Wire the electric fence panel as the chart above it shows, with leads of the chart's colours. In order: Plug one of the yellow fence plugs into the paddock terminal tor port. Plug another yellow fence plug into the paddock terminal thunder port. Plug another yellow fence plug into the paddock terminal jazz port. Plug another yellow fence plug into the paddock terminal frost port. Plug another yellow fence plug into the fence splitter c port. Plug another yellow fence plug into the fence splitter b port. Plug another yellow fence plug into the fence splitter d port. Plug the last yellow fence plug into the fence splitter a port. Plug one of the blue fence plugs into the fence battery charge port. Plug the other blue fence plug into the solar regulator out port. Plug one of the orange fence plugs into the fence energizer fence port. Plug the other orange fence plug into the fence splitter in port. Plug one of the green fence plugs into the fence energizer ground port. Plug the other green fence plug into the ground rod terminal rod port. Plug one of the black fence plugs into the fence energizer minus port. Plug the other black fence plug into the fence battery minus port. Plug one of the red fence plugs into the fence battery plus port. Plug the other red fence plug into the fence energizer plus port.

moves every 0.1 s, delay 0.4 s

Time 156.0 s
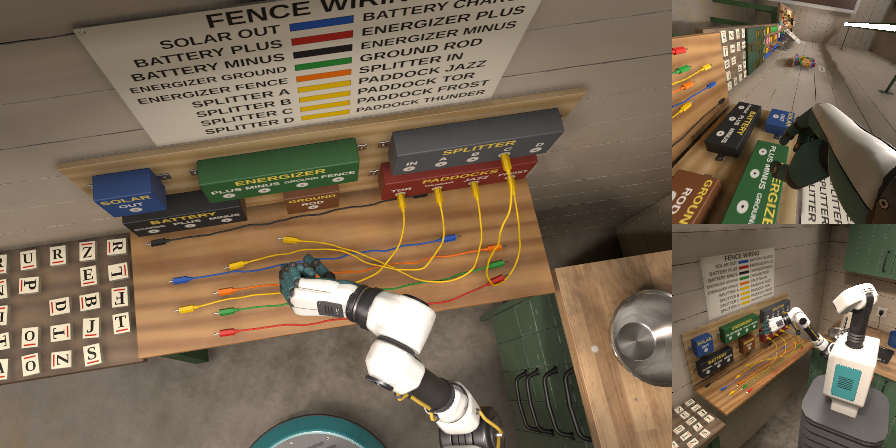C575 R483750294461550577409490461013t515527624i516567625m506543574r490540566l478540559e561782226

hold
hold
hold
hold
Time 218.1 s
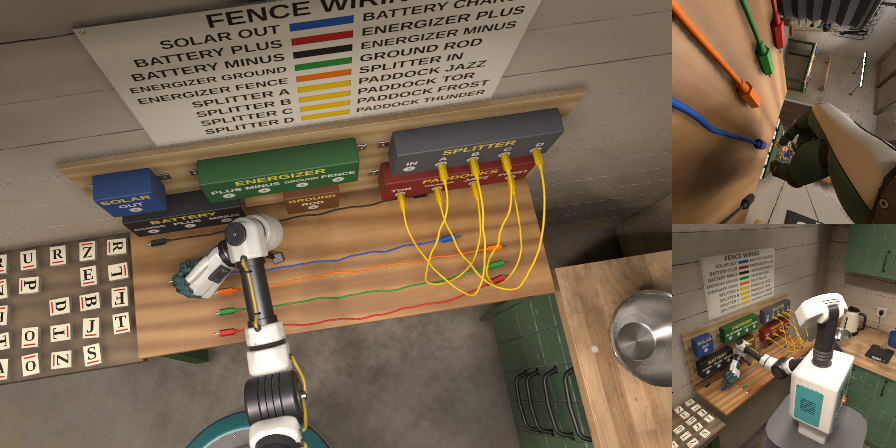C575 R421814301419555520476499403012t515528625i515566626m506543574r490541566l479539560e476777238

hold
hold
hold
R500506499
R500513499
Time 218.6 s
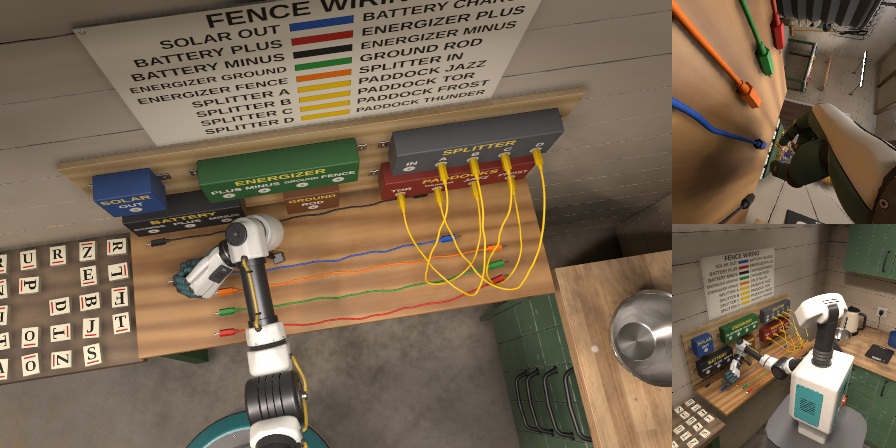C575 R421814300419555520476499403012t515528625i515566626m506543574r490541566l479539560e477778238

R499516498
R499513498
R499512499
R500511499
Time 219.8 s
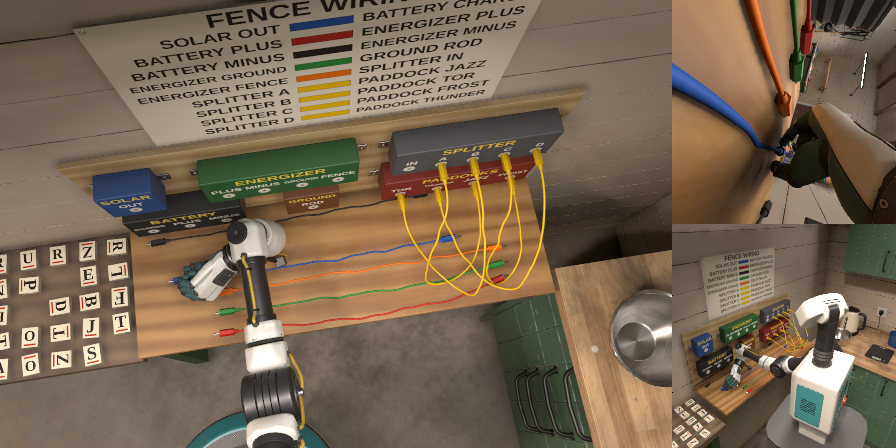C575 R422822300418554520476499403009t514530625i515566626m506543574r490541566l479539560e475775240

Rt501507498i502488497m500500499r500500499l500500499
Rt502514495i503481493m500500497r500500497l501500497
Rt503520492i505476490
Ri504476491m500500497r500500497
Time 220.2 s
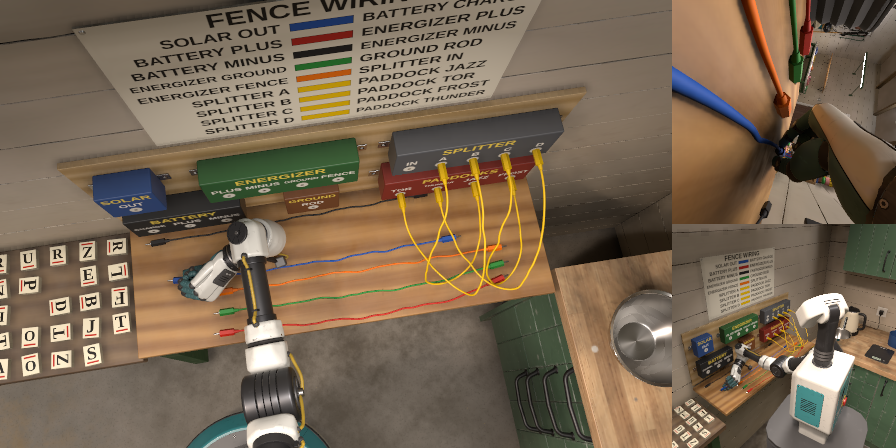C575 R422822300418554519476499403003t514536625i515564627m506543574r490541566l479539560e475775240

R500504500m500500497r500500497l501500497
Rt501516494m500500497
Rm500500497r500500497
Rm500500497r500500497l500500498
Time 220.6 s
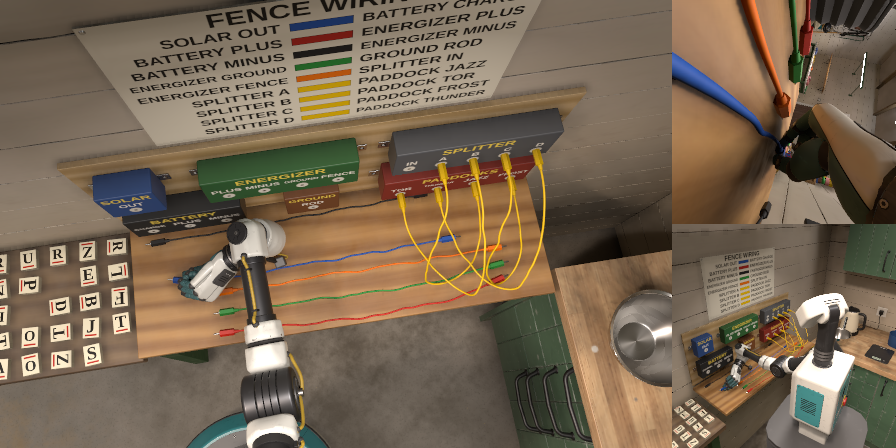C575 R421822300418554519477499403000t515539624i516563626m506543572r490540564l479539557e475775240

hold
R500502500m500500497r500501497l500501498
R500500500
R500497499i504476491m500500497l500501499
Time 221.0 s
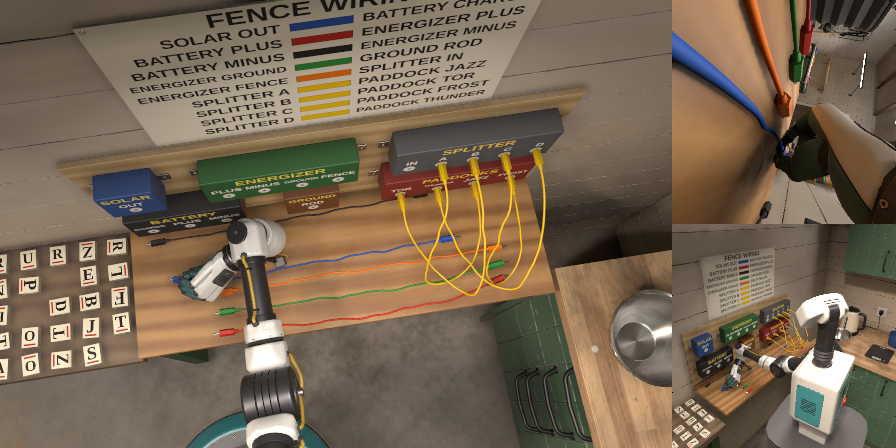C575 R421822300418554519476499403000t515539623i515563626m507544568r490540561l479539554e475775240

R500495499t501516494m500501498r499501499l500501499
R498487498
R495477497t499512496i503483494m500501499r499501499l500501499
R492467496499503502500t498507498i502488497m500501499r500501499
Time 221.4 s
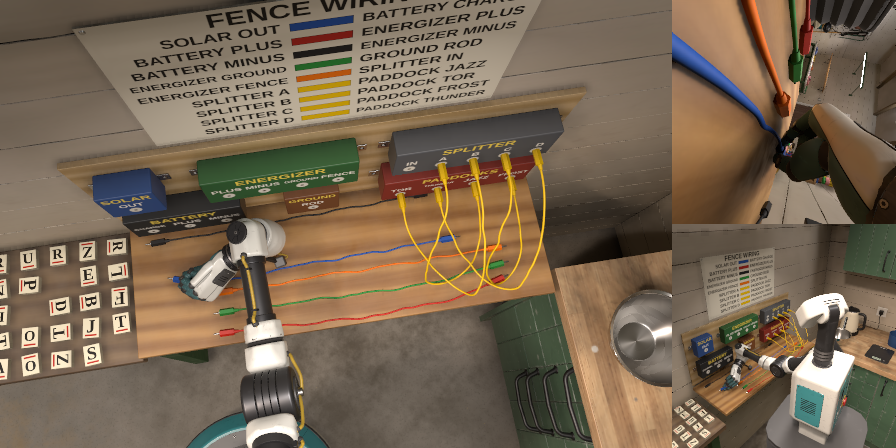C575 R421822300418554520476499403000t515539624i515562626m507544565r491541558l479540552e475775240

R488460496496506504500
R486454496494510506500t498510497i502486496r500501499
R485451496493512507500t499513495i503485494
R484450495492513508500t499515495i503483494
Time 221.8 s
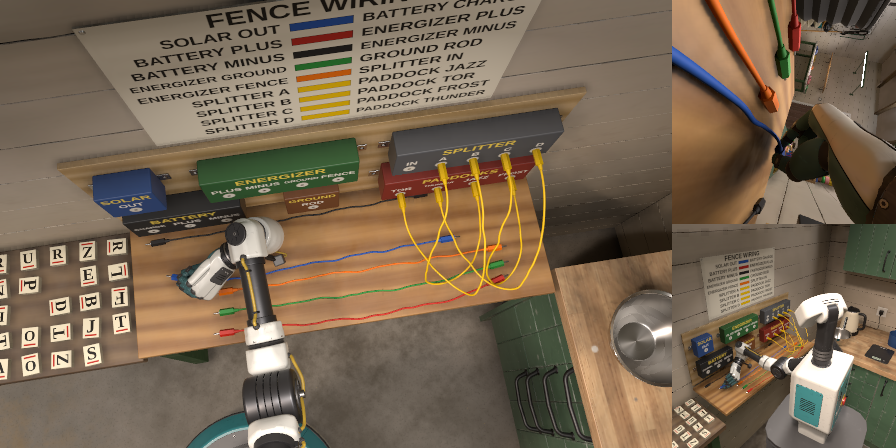C575 R420816300419554520476499403001t516537624i515561626m507545563r490542557l478541551e476779237

R483448496492514508500t500518493i503482493
R483449496492514509500t500520492i503481492
R483451495492514509500i503480492
R485456495492514509500i504479492
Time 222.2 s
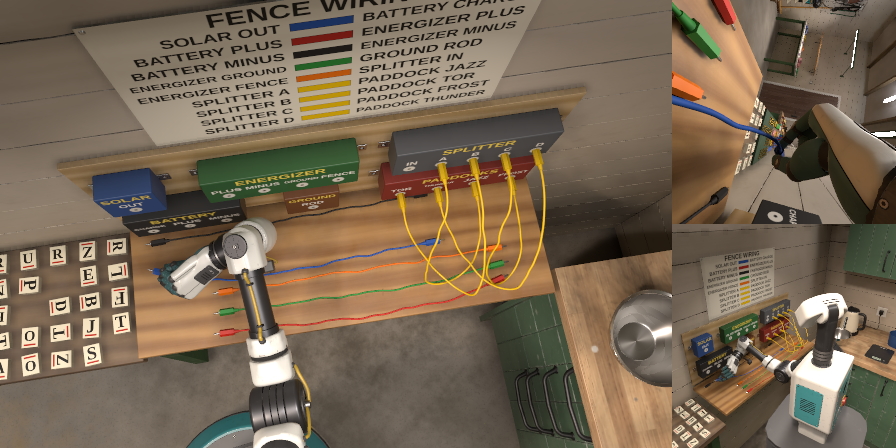C575 R415797299418550528462488408002t515536624i516560626m507545563r490543556l478542551e479783233

R487463496492514509500
R491476498492515509500
R495489499492515509500
R499503500492515509500
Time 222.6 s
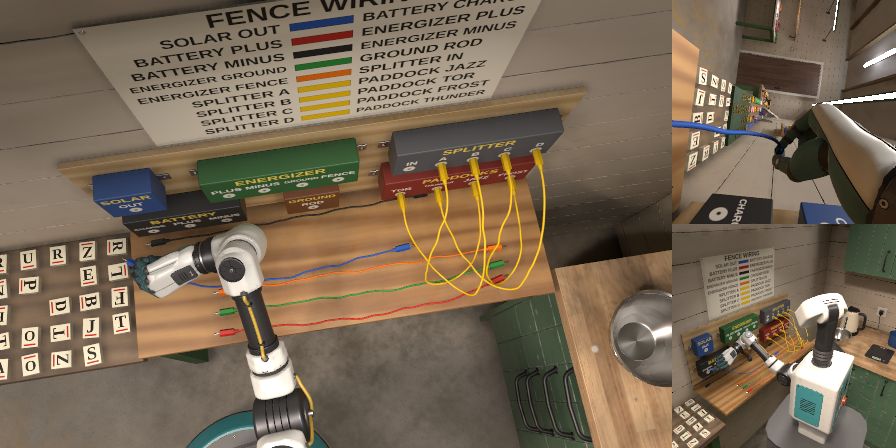C575 R408775298420544540445471422001t515537624i515560626m507545563r490543556l478542551e479787229

R502513500493515509500t500513495i500485494
R504520501493515509500t501511496i500487495
R505524501493515508500t501508498i500490497
R506527501493515508500
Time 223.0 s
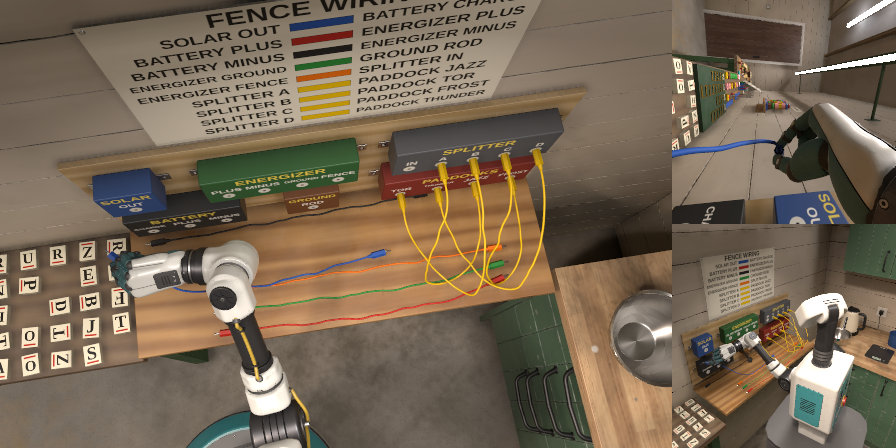C575 R406769298425540552434454440001t514537624i518560626m507545563r490543556l478542551e478792222

R506528502493515508500
R506527502493515509500t500510497
R505527502493515509500
R505526503493514508500
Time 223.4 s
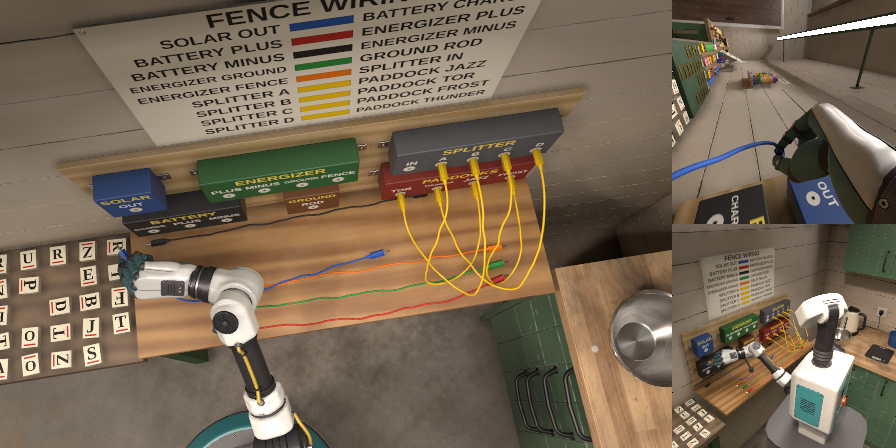C575 R408778300431538562430442458002t515536624i516560626m507545563r490543556l478542551e479799210

R505526504493514508500
R504523508495512506500
R501518515497508504500
R498511516498504502500
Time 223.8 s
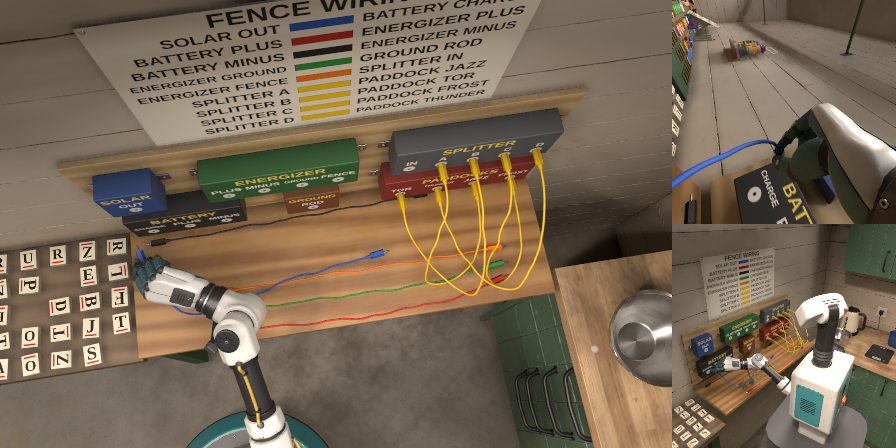C575 R411791302442538572432429483002t515536625i516560626m507545563r490543556l478542551e478804198

R498504509
hold
hold
hold
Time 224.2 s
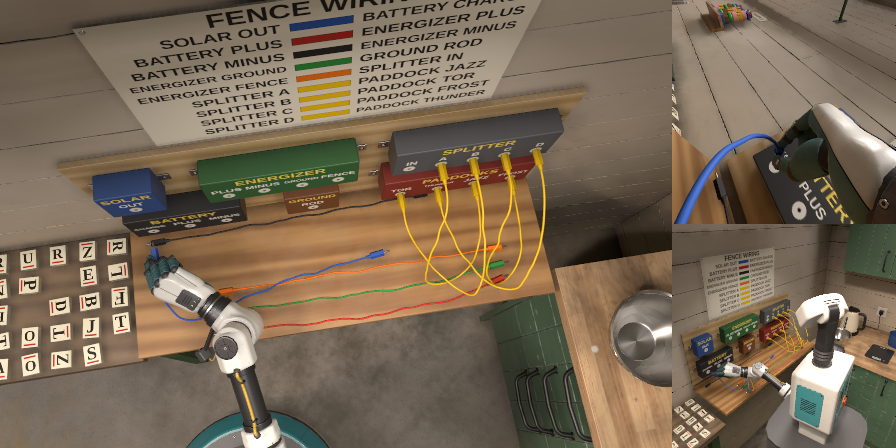C575 R412799307449539577436424495002t515536624i516560626m507545563r490543556l478542551e477804197

hold
R498498502496502500500
R496497504493503499500
R496496505
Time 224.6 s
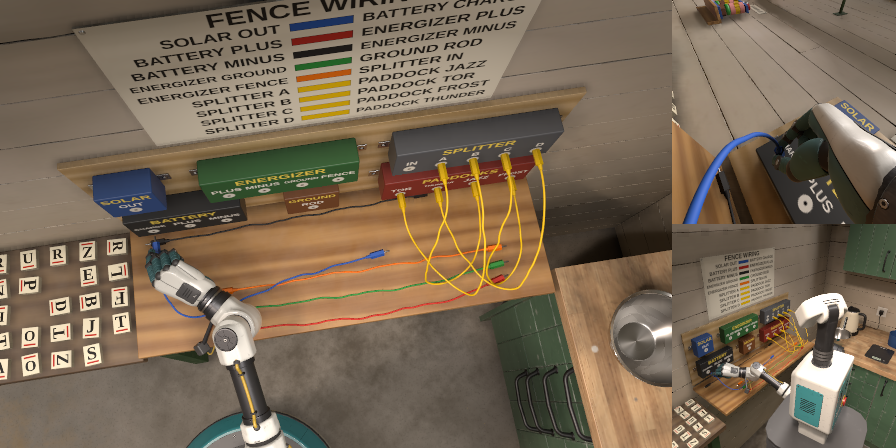C575 R412800308449539577436424496002t515536624i516560626m507545563r490543556l478542551e477804198

R497498504
R499499504
R499498503
R499498503
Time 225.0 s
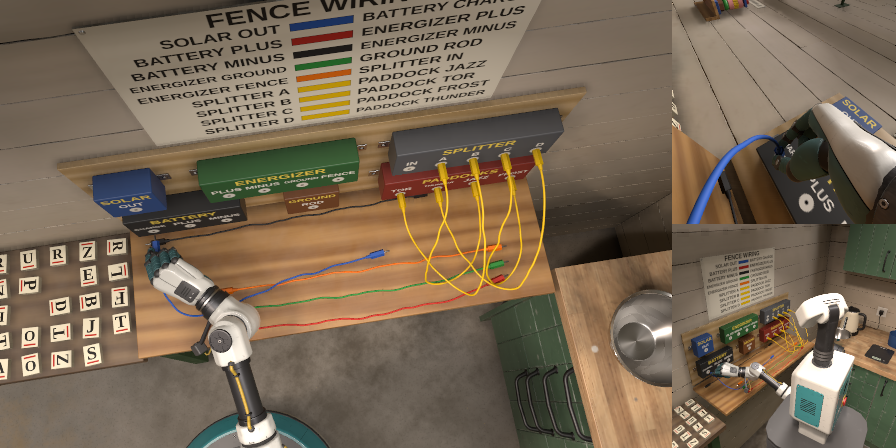C575 R411799309451544575435424502002t515536624i516560626m507545563r490543556l478542551e473803198

R498498503
R499498503
R499499503t501511496
Rt501513496i501487496
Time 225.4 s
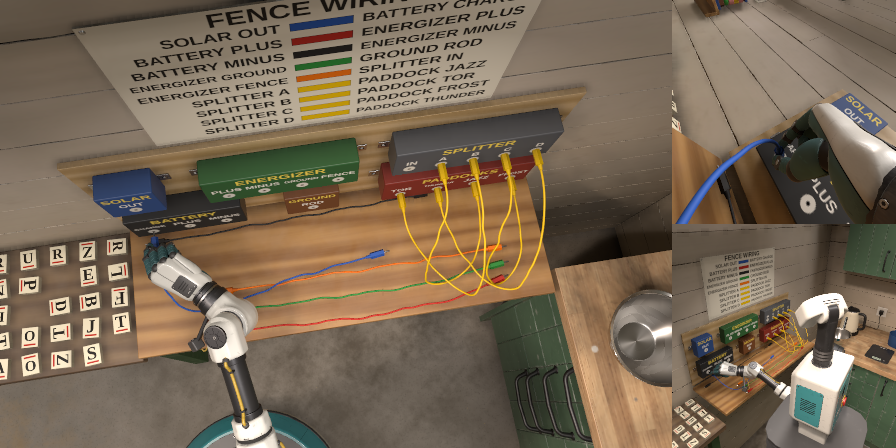C575 R411799311451544575435424502002t515536624i516560626m507545563r490543556l478542551e473803200

Rt501515495i502485495
Rt501516494i502483494
Rt501518493i503482493
Rt502520492i504480492
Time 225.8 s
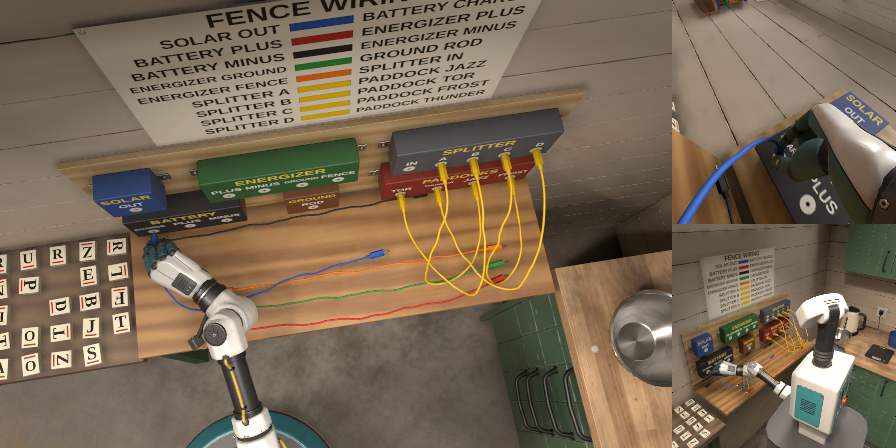C575 R411799312451544575435424502001t515536624i516560626m507545563r490543556l478542551e473802201

hold
R499499502t502524490i504476490
R498499505t504534483i505466482
R497499508t504535482i505465481
